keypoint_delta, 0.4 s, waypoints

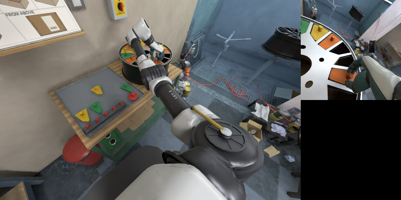R 62 393 664, 0 100 -1, 98 0 21, 22, tips 15 28 124, 24 64 126, 6 67 125, -10 40 62, -21 39 56. Base. Head -40 49. Camera 1371, 4 80 60, 100 -5 0

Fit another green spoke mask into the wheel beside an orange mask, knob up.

R500494500495499499504499501t500497500i500503500m500501500r500500503l500500504 B500500500 E500500
